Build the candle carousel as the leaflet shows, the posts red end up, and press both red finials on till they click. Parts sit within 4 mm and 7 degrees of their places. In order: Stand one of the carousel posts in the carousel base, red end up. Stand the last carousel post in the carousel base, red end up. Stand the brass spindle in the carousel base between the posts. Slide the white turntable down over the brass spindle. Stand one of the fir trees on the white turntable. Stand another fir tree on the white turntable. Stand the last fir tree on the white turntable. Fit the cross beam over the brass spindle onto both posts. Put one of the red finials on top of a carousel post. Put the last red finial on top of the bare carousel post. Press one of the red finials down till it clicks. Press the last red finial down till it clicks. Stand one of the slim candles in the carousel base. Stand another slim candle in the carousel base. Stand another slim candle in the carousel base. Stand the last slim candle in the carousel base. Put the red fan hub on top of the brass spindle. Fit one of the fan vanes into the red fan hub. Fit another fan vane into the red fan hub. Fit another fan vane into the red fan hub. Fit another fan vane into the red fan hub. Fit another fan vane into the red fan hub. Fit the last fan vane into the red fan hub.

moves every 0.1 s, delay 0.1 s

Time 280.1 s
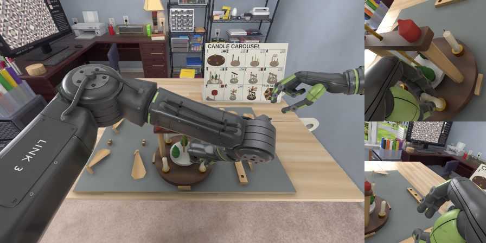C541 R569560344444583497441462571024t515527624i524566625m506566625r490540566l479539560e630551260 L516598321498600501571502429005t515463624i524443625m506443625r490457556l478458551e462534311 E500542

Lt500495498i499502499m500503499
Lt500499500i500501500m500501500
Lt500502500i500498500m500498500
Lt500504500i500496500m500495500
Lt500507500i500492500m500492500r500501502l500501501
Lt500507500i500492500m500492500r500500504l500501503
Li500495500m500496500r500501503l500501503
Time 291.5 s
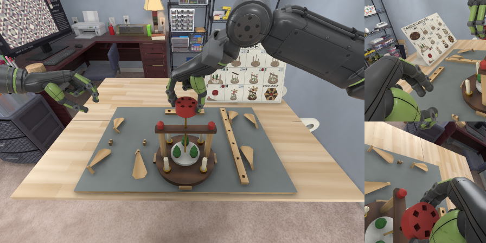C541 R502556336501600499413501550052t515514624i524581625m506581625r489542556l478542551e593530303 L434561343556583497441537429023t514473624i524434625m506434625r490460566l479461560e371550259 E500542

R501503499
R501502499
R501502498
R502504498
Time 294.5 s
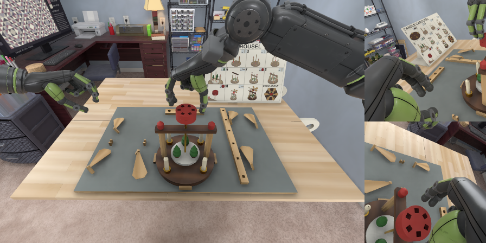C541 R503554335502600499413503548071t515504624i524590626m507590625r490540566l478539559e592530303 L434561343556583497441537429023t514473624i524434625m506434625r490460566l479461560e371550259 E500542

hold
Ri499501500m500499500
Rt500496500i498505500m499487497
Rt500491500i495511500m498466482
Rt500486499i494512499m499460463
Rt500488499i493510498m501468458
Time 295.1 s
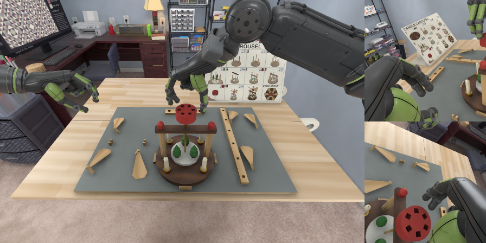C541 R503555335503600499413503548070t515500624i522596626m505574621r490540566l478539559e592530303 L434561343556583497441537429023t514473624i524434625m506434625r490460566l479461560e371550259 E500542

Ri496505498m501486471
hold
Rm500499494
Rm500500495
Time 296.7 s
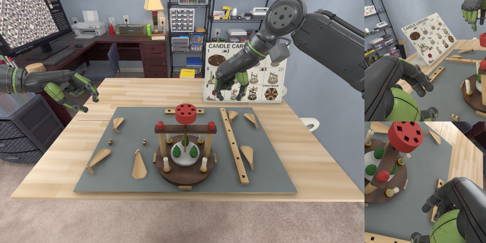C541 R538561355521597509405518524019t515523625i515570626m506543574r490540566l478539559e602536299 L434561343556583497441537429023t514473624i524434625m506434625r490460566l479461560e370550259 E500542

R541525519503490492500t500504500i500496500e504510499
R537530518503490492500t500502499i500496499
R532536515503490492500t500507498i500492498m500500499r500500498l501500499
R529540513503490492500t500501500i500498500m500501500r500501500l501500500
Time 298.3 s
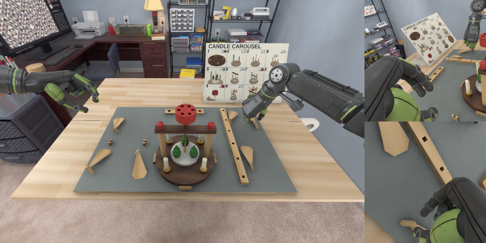C541 R575602376541585532412546489009t515530625i516563625m506544575r490540566l479539560e605552298 L434561343556583497441537429023t514473624i524434625m506434625r490460566l479461560e370550259 E500542

R504508503
R506512505
R506512505
R505510503
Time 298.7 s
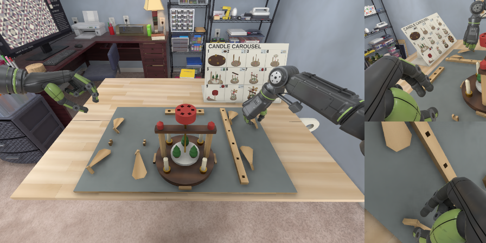C541 R577606377541586532412546489009t515530625i516563625m506544575r490540566l479539560e604553298 L434561343556583497441537429023t514473624i524434625m506434625r490460566l479461560e370550259 E500542

hold
hold
Rt500504500i500497500
Rt500506500i500496500
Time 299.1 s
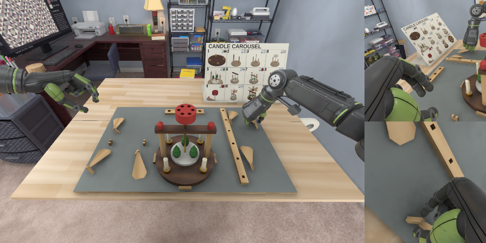C541 R578608378541586532412546489009t515530625i516563625m506544575r490540566l479539560e603555299 L434561343556583497441537429023t514473624i524434625m506434625r490460566l479461560e370550259 E500542

Ri500496500
Rt500505500i500495500
Rt500505500i500495500
Rt500505500i501495500
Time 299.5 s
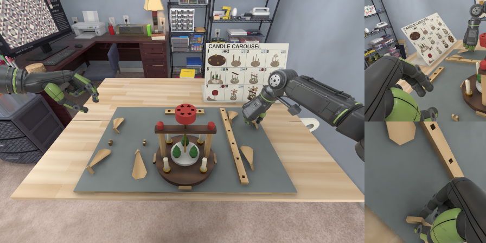C541 R578608378541586532412546489000t515536625i516558626m506544574r490540566l479539560e603555299 L434561343556583497441537429023t514473624i524434625m506434625r490460566l479461560e370550259 E500542

Rt500502499i500498499
Rt500507497i501493497m500500499r500500499l500500499
Rt501512495i502488495m500500497r500500497l501500497
Rt502515495i503486495
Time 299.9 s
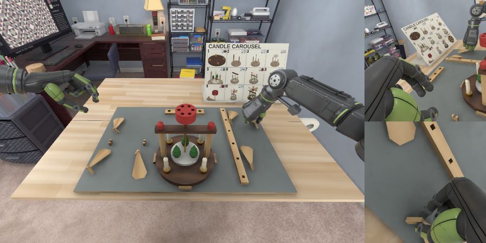C541 R578608379541586532412546489000t515538624i516556625m506544574r490540565l479539559e604555299 L434561343556583497441537429023t514473624i524434625m506434625r490460566l479461560e370550259 E500542

Rt502514495i502487495m500500497r500500497l501501497
Rm500500497r500500497l501500497
Rm500500497
Rm500500497r500500497l500500498
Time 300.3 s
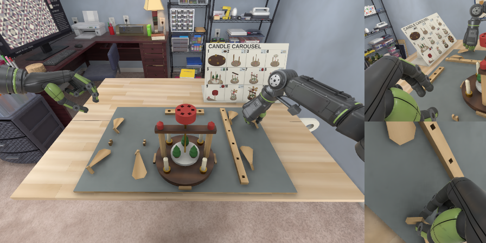C541 R578608378541586532412546489000t515539624i516556625m506544570r490540561l479539555e603555299 L434561343556583497441537429023t514473624i524434625m506434625r490460566l479461560e370550259 E500542

hold
Rm500500497r500501497l500500498
R500491499
R499480498501501500500m500500497r500501498l500501498
R491471494502503502500
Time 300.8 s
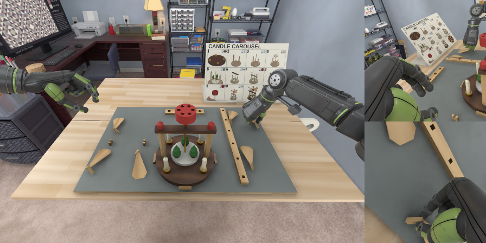C541 R578607378541586532412546489000t515539624i516556625m506544567r491541558l479539553e603554299 L434561343556583497441537429023t514473624i524434625m506434625r490460566l479461560e370550259 E500542

R481468489503505504500m500500497r499501499
R472466485505507506500
R468465482505508507500m500501498r499501499l500501499e509487492
R466463481506509507500e508485492
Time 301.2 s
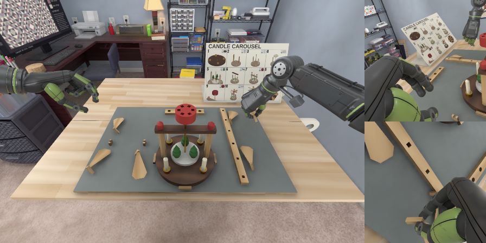C541 R570594374539586533409542498000t515539624i516556625m506544564r490541557l479540552e607550296 L434561343556583497441537429023t514473624i524434625m506434625r490460566l479461560e370550259 E500542

R465464481506509507500
R465466480505509507500r500501499l500501500
R463466480506509507500
R462468480506509507500
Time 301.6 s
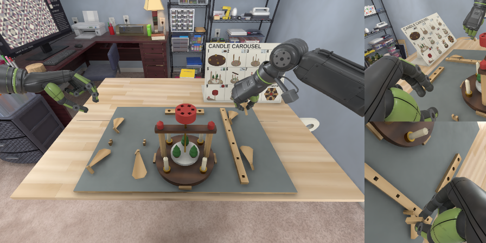C541 R555578366534587536406532514000t515539624i516556625m506545563r490542556l478541551e609544294 L434561343556583497441537429023t514473624i524434625m506434625r490460566l479461560e370550259 E500542

R462468479506508508500
R462469479506508508500e492483504
R462469479506509507500e489482506
R462469479506509507500e485484509
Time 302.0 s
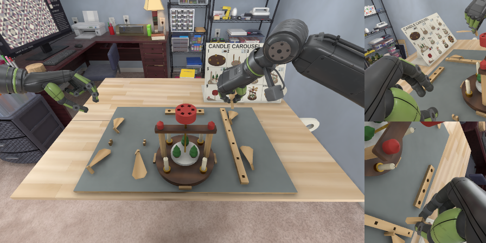C541 R538565357530587540406519528000t515539624i516556625m506545563r490543556l478542551e607538295 L434561343556583497441537429023t514473624i524434625m506434625r490460566l479461560e370550259 E500542

R462470479506509507500e483482509
R462470479506509507500
R462470478506508507500
R463477478506508507500
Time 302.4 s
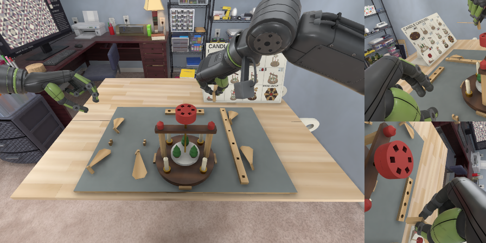C541 R520552348527586544410506542000t515539624i516556625m506545563r490543556l478542551e600529299 L434561343556583497441537429023t514473624i524434625m506434625r490460566l479461560e370550259 E500542

R465488479505508506500
R476500485504505504500
R488509492502502502500
R497509496501501501500
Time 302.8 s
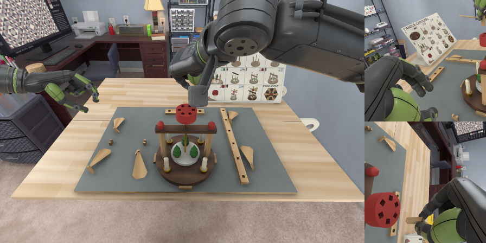C541 R506546340524584548414495551000t515539624i516556625m506545563r490543556l478542551e590523303 L434561343556583497441537429023t514473624i524434625m506434625r490460566l479461560e371550260 E500542

hold
hold
hold
R502502498499498502500
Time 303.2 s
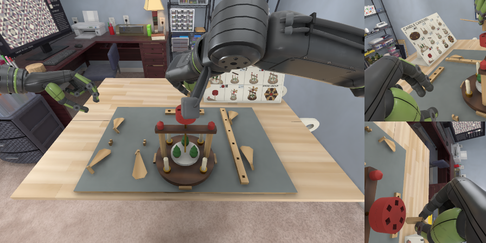C541 R504549340524584549415494552000t515539624i516556625m506545563r490543556l478542551e589524303 L434561343556583497441537429023t514473624i524434625m506434625r490460566l479461560e371550259 E500542

R503504498499496504500
R504504499500496504500
R503503499500497503500
R501503499
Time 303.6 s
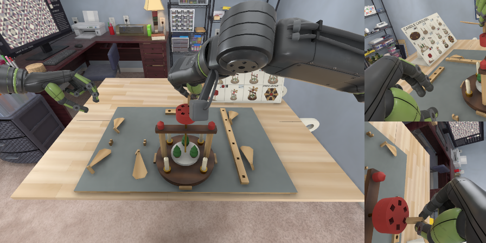C541 R505550339519585549413491549000t515539624i516556625m506545563r490543556l478542551e592527303 L434561343556583497441537429023t514473624i524434625m506434625r490460566l479461560e371550259 E500542

R501503499
R501504499
R501505499e501499499 L501499499
R502506499e501500499
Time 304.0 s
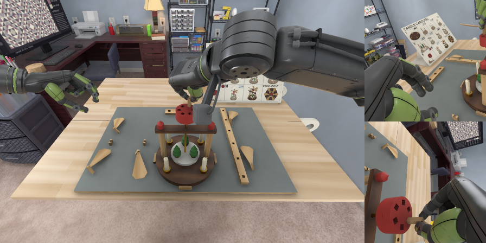C541 R505552339517586549412490547000t515539624i516556625m506545563r490543556l478542551e593529303 L434561343556583497441538429023t514473624i524434625m506434625r490460566l479461560e371550259 E500542

R502506498
hold
hold
hold
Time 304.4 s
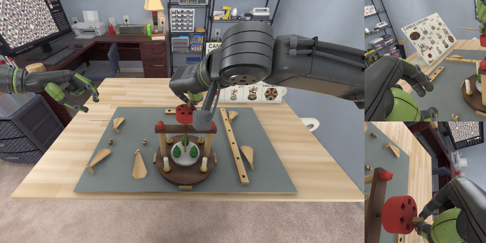C541 R505555339517586549413490547000t515539624i516556625m506545563r490543556l478542551e594529302 L434561343556583497441537429023t514473624i524434625m506434625r490460566l479461560e371550259 E500542

hold
Rt501506498i501493498
Rt499500500i500499500
Rt500498500i500502500
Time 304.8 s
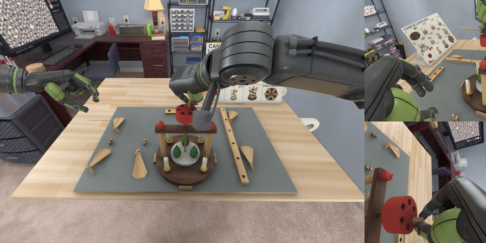C541 R505555339517586549413490547000t515538624i516557625m506545563r490543556l478542551e594529302 L434561343556583497441537429023t514473624i524434625m506434625r490460566l479461560e371550259 E500542

Rt500497500i500503500
hold
hold
Rt500498500m500498503r500500503l501498502
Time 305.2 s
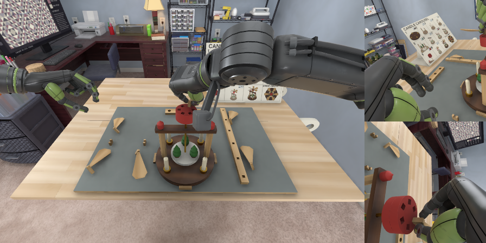C541 R505555339517586549413490547002t515535624i516559625m506545563r490543556l478542551e594529302 L434561343556583497441537429023t514473624i524434625m506434625r490460566l479461560e371550259 E500542

Rm500499504r500499504l500499503
Rm500499508r500498507l501498505
Rm500501505
Ri499501500m500500503r500501504l500500502
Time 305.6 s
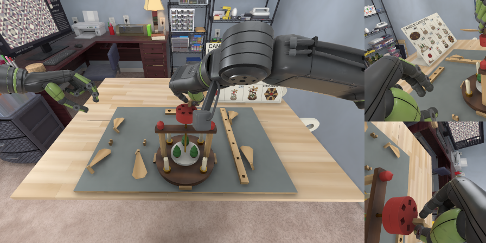C541 R505555339517586549413490547003t515534624i516560626m506544569r490541561l478540555e594529302 L434561343556583497441537429023t514473624i524434625m506434625r490460566l479461560e371550259 E500542

Rm500500502r500500502l500500502
Rm500500502r500500502
Rm500500502 Lt501501500i500498501
Rm500500502l500500502 Lt500509502i499488503m499507496
Rm500500502r500499501 Lt500523502i497475502m499518478
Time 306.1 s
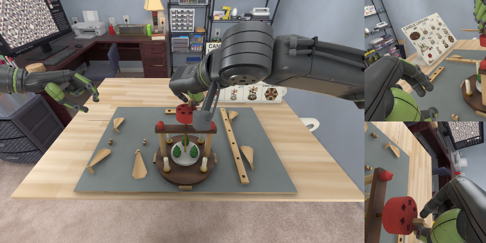C541 R505555339517586549413490547004t515534624i515561626m506544572r490541565l478540558e594529302 L434561343556583497441537429025t515473624i524433626m506434625r490460566l479461560e371550259 E500542

Rm500500502l501500501 Lt500533499i494469499m500521462
Lt501531497i495473496m501514461
Rl501499500 Li494484496m501504472
Lt500509498m501500487
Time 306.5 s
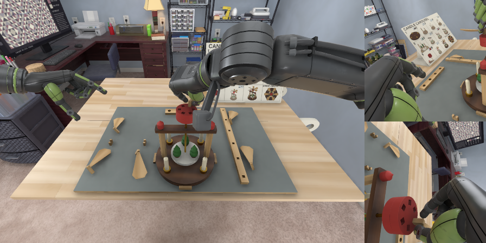C541 R505555339517586549413490547004t515534624i515561626m506544574r490540566l479540559e594529302 L434561343556583497441537429065t515508624i518398625m506457584r490460566l479461560e371550259 E500542

Lm500500495
Lm500500498
hold
Lt500497501i500506501
R502491495499500501500 L505504498501502503500t500492502i500509502
R503481491498500502500e501497499 L510510498502504508500t500495502i500510503m500500499r500500499e502496506
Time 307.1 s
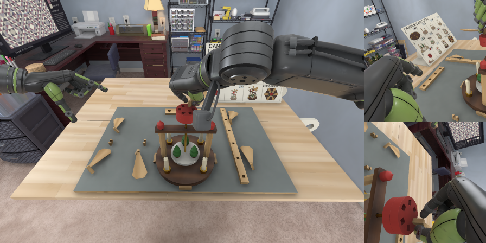C541 R505555339517586549413490547004t515534624i515561626m506544574r490540566l479539559e594529302 L434561343556583497441537429071t515512623i515396624m506456575r490460566l479461560e371550259 E500542

R516480494496501506500e516499490 L515516497503506512500t500494501i500510501m500501500r500500501
R533486500493502511500 L518519497504507515500t500489500i500511500m500501500r500500501
R545490503491502514500 L520522497504507517500t500490500i500507499m500500501r500500501
R547494504490502515500 L520522496504508517500i500507499
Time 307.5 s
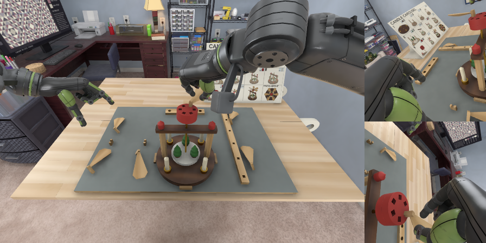C541 R512548338510590543414485550004t515534624i515561626m506544574r490540566l479539559e602530298 L439568343541591497430530435055t515503625i515410626m506457574r490460566l479461559e373549263 E500542

R546497505490502515500 L519522496504508517500t500495499i500510500m500499500
R544501505490502515500 L517522497504508516500t500492500i500511500
R544503504490502514500 L517523496504508516500t500490500i500512500
R545505504489503514500e524517468 L518523496504508516500t500491500i500513500
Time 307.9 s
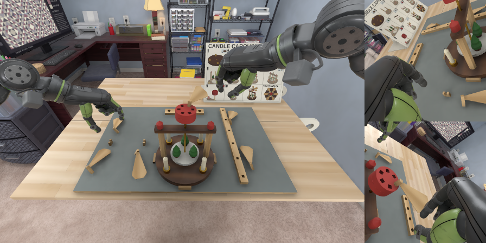C541 R530547339489595528420474555004t515534624i515561626m506544574r490540566l479539559e617540285 L446579342516599499417513446039t515493625i515421626m506456575r490460567l479461560e374549270 E500542

R545507504489502514500e520514469 L518523496503508516500t500492500i500512500
R545509504490502514500e517514470 L519523496503508516500t500491500i500507500
R544512504490502514500e513513474 L519524496504508517500t500490499i500504499
R542514504490502514500e510511476 L518523496504508516500t500488499
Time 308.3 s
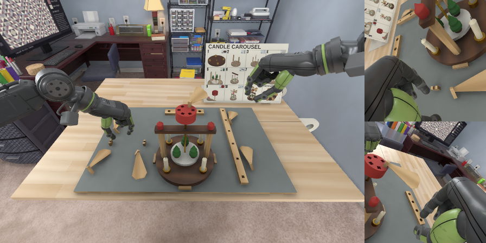C541 R549551341469594513429468562004t515534624i515561626m506544574r490540566l479539559e627548270 L452591341492600503410494458022t515482625i515435626m506456574r490460567l479461560e379548279 E500542

R538516503490502514500 L516522496503508515500t500497499i500504499m500500499r500500499
R534516502491502512500 L514520496503507513500t500499500i499500500m500501500
R527512501493501509500 L510515497502505510500t500499500i500501500e515497516
R518508501495501507500 L506510497501504507500t501493499i501505499m500500499r500500499l500499499
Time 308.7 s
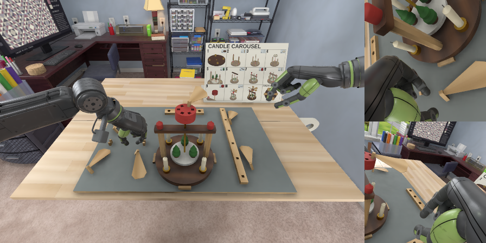C541 R565557343450587501438463569004t515534624i515561626m506544574r490540566l479539559e630551261 L459600340470595511409475468012t515474624i515438625m506456574r490460566l479461559e387548289 E500542

R509503500 L503504498t500498500i500499500m500499500r500500501l500499500
Lt500496499i500503499m500500499r500500499
L499499499501500500500t499500501i499496501m500500501r500500501
R498499499 Ll501501500
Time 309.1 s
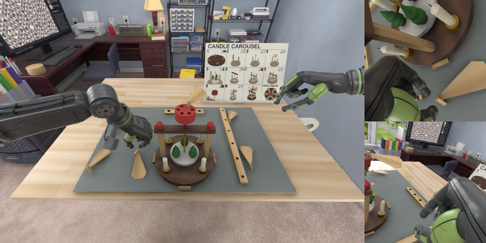C541 R571559343444583498441462571004t515534624i515561626m506544574r490540566l479539559e631553260 L460603339464593512410469471008t515471624i516439625m506456574r490460566l478460559e389547291 E500542

L499499499
hold
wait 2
R497499498 L498500498
R496499498
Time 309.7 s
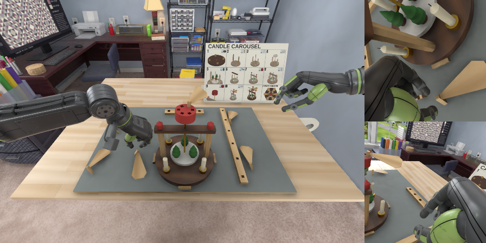C541 R571559344445583498441463571004t515534624i515561626m506544574r490540566l479539559e631553260 L461603339464592513410469470009t515470625i515437625m506456574r490460566l479461559e389547291 E500542

hold
R499498499
hold
L499501500
L499507500
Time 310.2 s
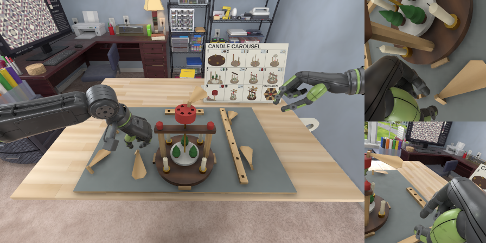C541 R570559343445583498441463571004t515534624i515561626m506544574r490540566l479539559e631553260 L460603339464592513410469470009t515470625i515437625m506456574r490460566l479461559e389547291 E500542

L498514499499500501500
L498516499
L499513499
L500507499
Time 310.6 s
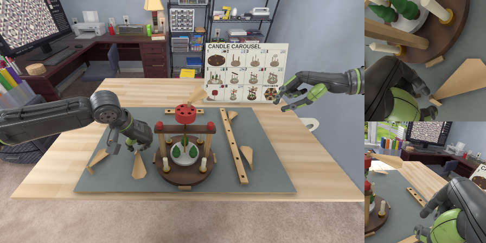C541 R570559343445583498441463571004t515534624i515561626m506544574r490540566l479539559e631553260 L460609339463592512410468471009t515470625i515437625m506456574r490460566l479461559e390550292 E500542

hold
L499499499
Lt500494500i500505500
hold
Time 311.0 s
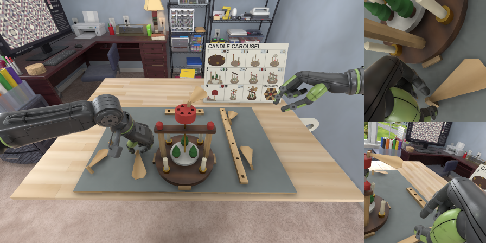C541 R570559343445583498441463571004t515534624i515561626m506544574r490540566l479539559e631553260 L460611339463592512410468471009t515470625i515437625m506456574r490460566l479461559e390551292 E500542

Lt500494500i501506500
Lt500494500i501506500
Lt500495500i501505500
Lt500499499i500502499
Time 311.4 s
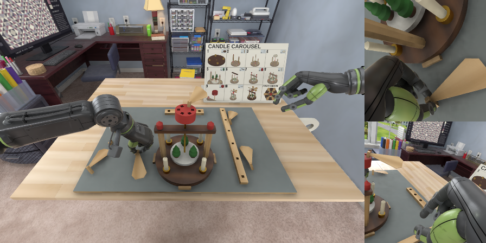C541 R570559343445583498441463571004t515534624i515561626m506544574r490540566l479539559e631553260 L460611339463592512410468471000t515463625i516443626m506456574r490460566l479461559e390551292 E500542

Lt501494497i501507497m500500499r500500499
Lt502488495i502512495m500500497r500500497l500500498
Lt502485495i503514495
Li502513495m500500497r500500497l501500497
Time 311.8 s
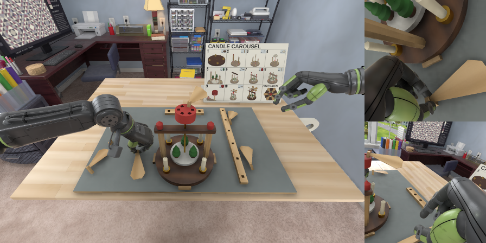C541 R570559343445583498441463571004t515534624i515561626m506544574r490540566l479539559e631553260 L460611339463592512410468471000t515462624i516444625m506456573r490460565l479461558e390551292 E500542

L499499499m500500497r500500497
Lm500500497r500500497l501499497
Lm500500497r500500497
L499497499t502491497i502509497m500500497r500500497l500500498
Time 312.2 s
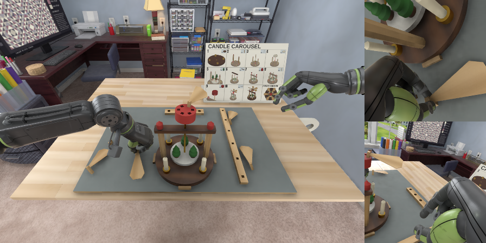C541 R570559343445583498441463571004t515534624i515561626m506544574r490540566l479539559e631553260 L460611339463592512410468471000t515462624i516444625m506456569r490460561l480461555e390551292 E500542

L498487499t501495498i501505498m500500497r500500497l500500498
L494477499500501499500m500500497r500499498l500499498
L481472498498504497500l500499499
L470470497496508496500r499498500l500499500
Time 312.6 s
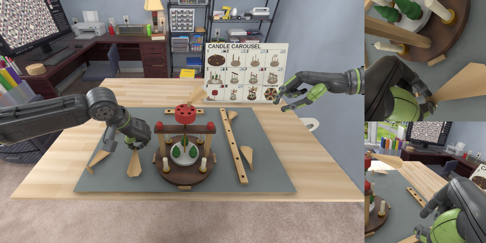C541 R570559343445583498441463571004t515534624i515561626m506544574r490540566l479539559e631553260 L458604339464593512409469472000t515463624i516444625m506456566r491460558l479460553e389549291 E500542

L474462496494511494500t502493498i501506498r499498500
L487455495493513493500t502492498i501508498m500499499r499499499l500499499e495488493
L507453494494513493500t501490497i501509497r500499498e506483505
L524454493494512494500t501489497i501511496m500499498
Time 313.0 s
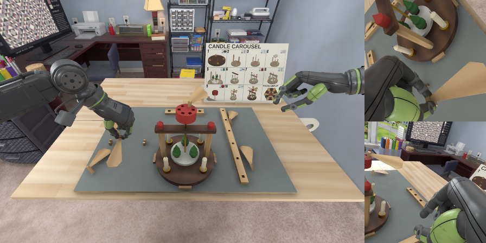C541 R570559343445583498441463571004t515534624i515561626m506544574r490540566l479539559e631552260 L451587338475596510403476491000t515462624i516444625m507455564r490458558l479459552e384545284 E500542

L531454493494511495500t501488496i502512495
R500499499 L531455493494511495500t502489497i502511496r500499499
L530455493494511495500t502490497i502509497l500499499
L529455493494512495500t501494498i501505498
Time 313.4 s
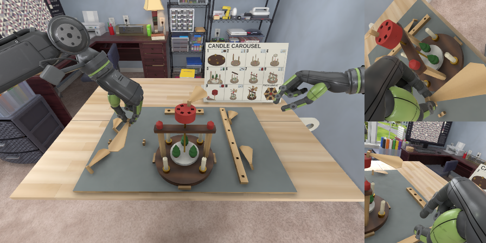C541 R570559343445583498441463571004t515534624i515561626m506544574r490540566l479539559e631552260 L464567335485599505402484510000t515462624i516445625m507455563r490457556l479459551e391537291 E500542

L529455493494512495500m500501501r500500501l500500501e530480518
L532459493494511495500i500507498e533479517
L539468494494512495500i501506498
L545480495494513495500t501493498i501508498
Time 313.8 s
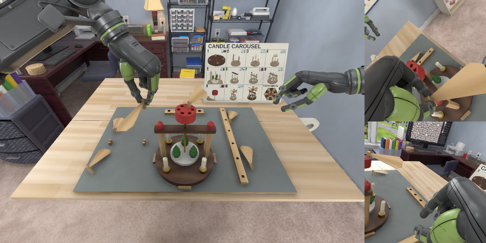C541 R570559343445583498441463571004t515534624i515561626m506544574r490540566l479539559e631552260 L479548332493600498404494528000t515463624i516444625m507456564r490457557l478458552e404529300 E500542

L546493497495511495500i501507498
L541503498496509496500m500500501
L526509498497506497500e521505508
L511511498499503498500
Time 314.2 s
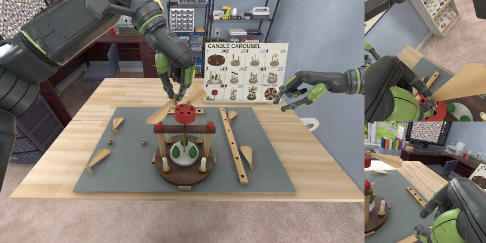C541 R570559343445583498441463571004t515534624i515561626m506544574r490540566l479539559e630552260 L498547331498600491410502544000t515463624i516444626m507456564r490457557l478458552e422528308 E500542

L502507498t501492498i501508497
Lt501494499i501506498
L499499499
Lt501494498
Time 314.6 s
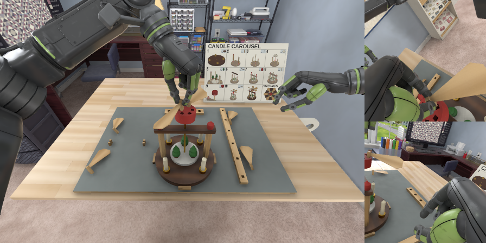C541 R570559343445583498441463571004t515534624i515561626m506544574r490540566l479539559e631552260 L500549331499600490411503545000t515463625i516444625m507456565r490457557l478458552e424530309 E500542

hold
L499501500497500501500
L499503501495500501500
L500503502495500501500
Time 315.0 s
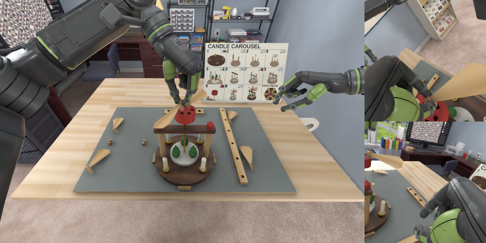C541 R570559343445583498441463571004t515534624i515561626m506544574r490540566l479539559e631553260 L500550331498599487411504545000t515463624i516444625m507456565r490457557l478458552e424530309 E500542

L500503502495500502500
L500502501496500502500
L500501500497500501500
hold
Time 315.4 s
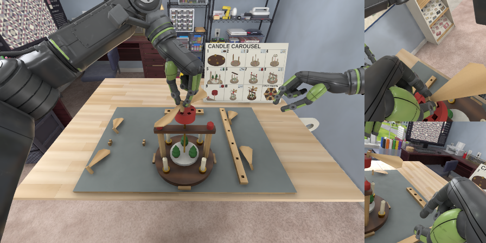C541 R570559343445583498441463571004t515534624i515561626m506544574r490540566l479539559e630552260 L500551332496598481411505544000t515463624i516444625m507456565r490457557l478458552e428531310 E500542

hold
L498499499500500500500
hold
L499500499
